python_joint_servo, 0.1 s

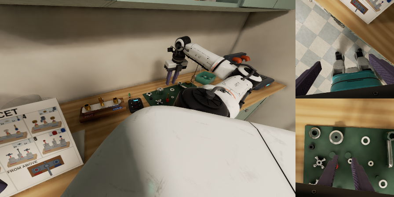R joints 100 128 -82 97 -99 95 19, 140 -711 140, 12 -17 -98, -79 -61 0, 36. L joints 126 19 -82 103 -52 100 -89, 304 29 324, 0 0 -100, 0 -100 0, 128. Torso joints 396. Base. Head -71 39. Camera 97 -81 496, 25 -73 -63, -95 -32 0
right.servo_j([1.743, 2.242, -1.439, 1.695, -1.723, 1.650, 0.340])
right.gripper.move(0.036)
left.servo_j([2.201, 0.329, -1.424, 1.803, -0.899, 1.741, -1.561])
left.gripper.move(0.128)
torso.move(0.396)
base.move(0.000, 0.000, 0.000)
head.move(-1.246, 0.688)

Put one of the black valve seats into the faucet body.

right.servo_j([1.746, 2.148, -1.526, 1.700, -1.708, 1.639, 0.452])
left.servo_j([2.203, 0.328, -1.423, 1.799, -0.898, 1.743, -1.562])
torso.move(0.395)
